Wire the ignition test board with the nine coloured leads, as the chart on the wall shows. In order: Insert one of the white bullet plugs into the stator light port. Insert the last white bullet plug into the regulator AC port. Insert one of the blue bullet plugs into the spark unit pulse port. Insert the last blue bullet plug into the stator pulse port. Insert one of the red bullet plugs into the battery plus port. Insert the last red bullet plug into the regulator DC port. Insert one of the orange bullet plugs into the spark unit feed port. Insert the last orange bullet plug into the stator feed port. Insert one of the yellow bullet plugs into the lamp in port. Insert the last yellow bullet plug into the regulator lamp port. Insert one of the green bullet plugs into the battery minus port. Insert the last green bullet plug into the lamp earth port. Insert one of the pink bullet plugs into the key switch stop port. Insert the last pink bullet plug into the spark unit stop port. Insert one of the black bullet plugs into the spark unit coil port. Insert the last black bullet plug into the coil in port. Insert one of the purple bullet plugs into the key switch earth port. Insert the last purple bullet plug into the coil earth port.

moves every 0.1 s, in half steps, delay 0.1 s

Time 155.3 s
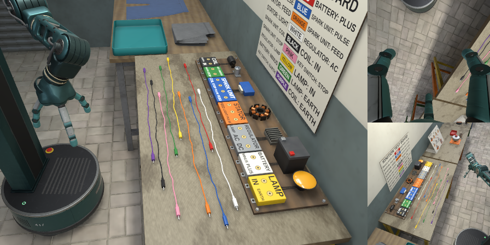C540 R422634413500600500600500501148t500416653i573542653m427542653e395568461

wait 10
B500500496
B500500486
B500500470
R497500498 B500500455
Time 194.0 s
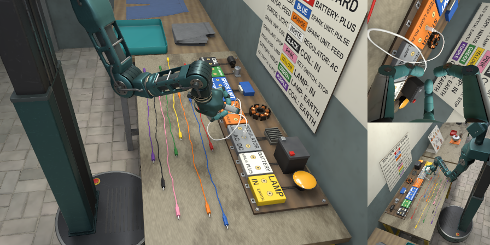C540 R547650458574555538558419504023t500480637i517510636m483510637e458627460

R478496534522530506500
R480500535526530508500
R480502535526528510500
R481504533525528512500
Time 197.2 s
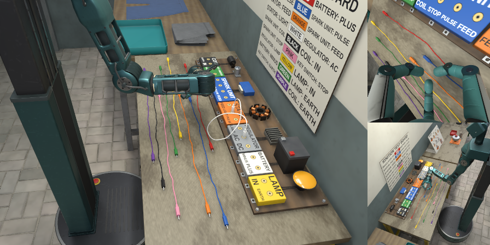C540 R517669506492584554518555418023t500480637i517510636m483510637e459627467

R495536513
hold
hold
hold
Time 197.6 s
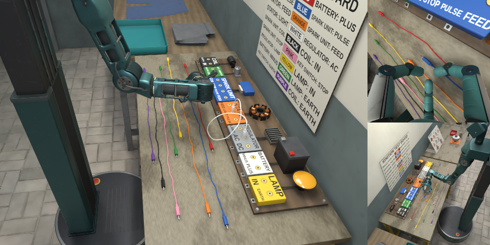C540 R516673508491583555514556418023t500480637i517510636m483510637e459627468

R500514512
R498530524
R495540529500498500500
R494542527
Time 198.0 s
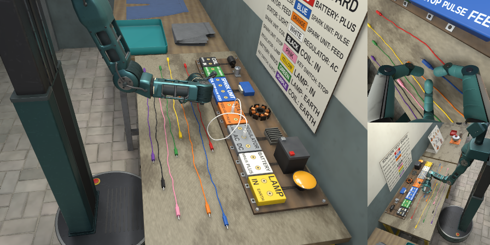C540 R515678511490583555514556418023t500480637i517510636m483510637e459627469

R496538519
R499530511
R501516503
hold
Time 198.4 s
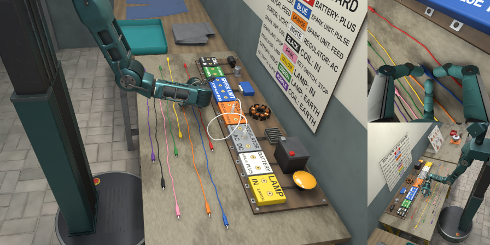C540 R515684514490583555514556418022t500480637i516509636m483510636e460627470

Rt500505500i497498501m504498500
hold
Rt500505500i496498501
Rt500504499i496498500m504498500
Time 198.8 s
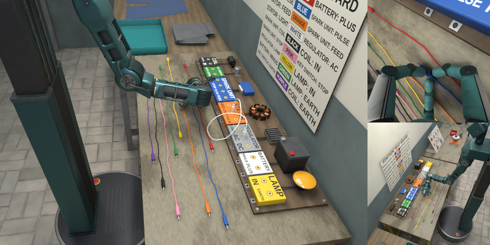C540 R516684514491583555514555418015t500485637i514508636m486508636e460627470

Rt500504500i496498500m504498501
Rt500504500i496498500
R496506502t500499500i496498500m499500500
Ri496498500
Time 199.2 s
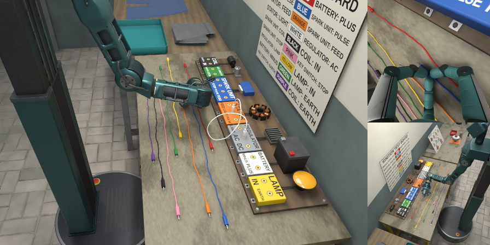C540 R515684514491583555515556418008t500488636i510506636m489507637e460627470

Rt500500499i499500500m502499499
Rt500504498i496497496m506496497
R497500501t500505498i495497495m507496496
R497492501
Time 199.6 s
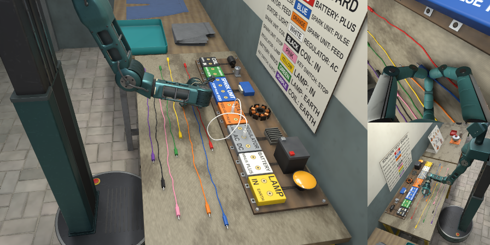C540 R515684514491583555514556418006t500489635i509505637m489506636e460627470

R497482501t500504499i493496495m508496495
R500474500t500503498i492496494m508495494
R500470500t500503498i492495493m509495493
R500468500t500503498i491495493m510494493
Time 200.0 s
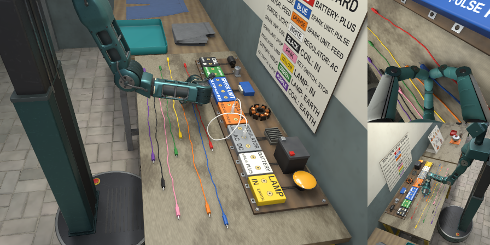C540 R515679514490583555514556418003t500493633i509505636m490506636e459627470

R500474500t500503499i490494492
R500486500t500503499m511494492
Ri489494491m511493491
Rt500504498i488493490m512493490
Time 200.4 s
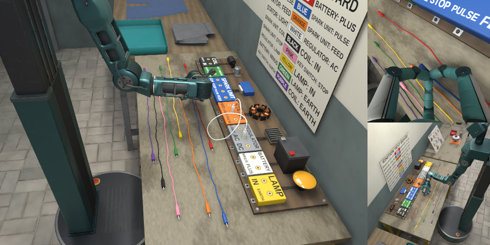C540 R515676514490583555514556418002t500494633i509505636m491505636e458627470

Ri487493490m513493490
R502490501498496496500t500505497i487492489m514492489
R503474502494492490500i486492488
R505460503489486482500t500506497i485491488m515491488
R507456504484480479500i484491487m516491487
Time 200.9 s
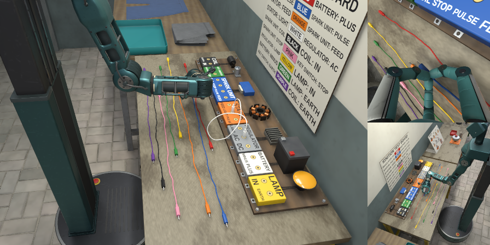C540 R516672514492585552520553417002t500494632i509505637m491505637e458627470

R510458506483476477500t500507496i484491486m516491486
R515460506482474476500t500508495i483490485m517490485
R517462507483476474500i482490484m518490484
R517462507482480471500
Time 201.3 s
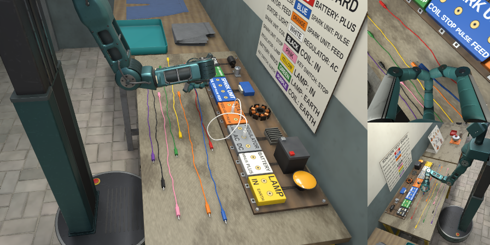C540 R518664515500591540542537417001t500495633i509505637m491505637e461626473

R517464507483484469500
R518466508484486468500
R518468508485488466500
R519472506486490464500
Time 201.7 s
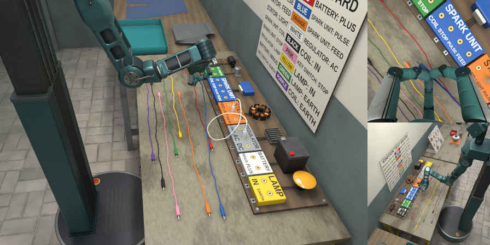C540 R522657516516594530557516419001t500495633i509505637m491505637e461626475

R519474506486488464500
R519476506486486464500
R519478506485486466500
R519482506484484468500t500508494
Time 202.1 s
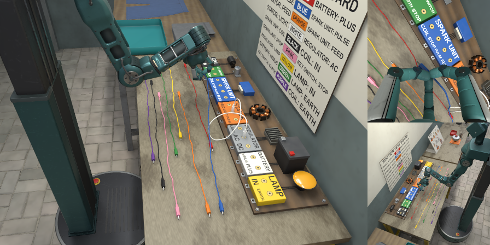C540 R527652517538590523565492424001t500495633i509505637m491505637e459627477

R523484508481482469500
R526486508481482469500
R526488508480482470500
R526492508478480474500
